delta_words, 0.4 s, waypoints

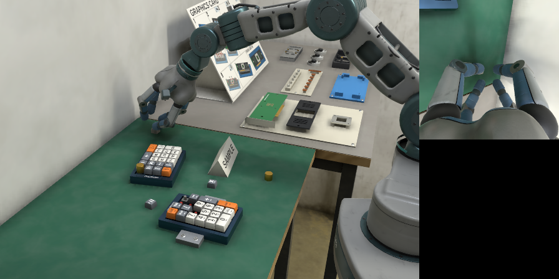R -135 485 1067, -53 82 21, -34 -43 84, 33, tips 0 -27 158, 25 0 157, 0 25 158, -25 0 157. Base. Camera 530, 1 46 89, 100 -1 0

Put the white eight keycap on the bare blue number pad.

R down 1 tipaway 1 ccw 24 tipright 24 open 3t500500500i502500500m500502500r499500500 B500500500
